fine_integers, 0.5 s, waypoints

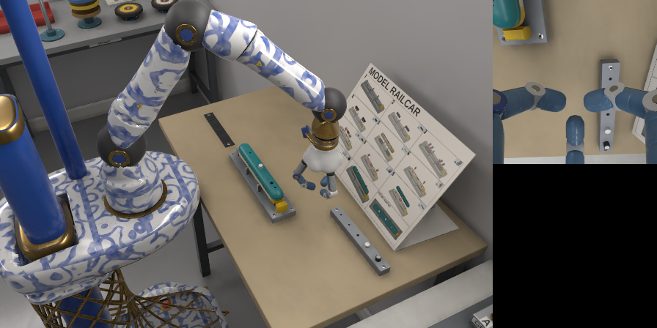R 471 -211 117, 0 0 -100, 83 -56 -1, 20, tips 0 -18 132, 15 9 132, -15 9 133. Base. Camera -10 -893 950, 29 68 -67, 91 -42 -3
47052,-21106,11689,-27646,-14785,23,1959,0,-1778,13223,1522,897,13225,-1539,923,13251,0,0,0

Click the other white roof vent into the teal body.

52276,-33769,6675,-30175,-8642,51,1980,0,-1792,13228,1529,909,13219,-1545,935,13245,1,-22,-1
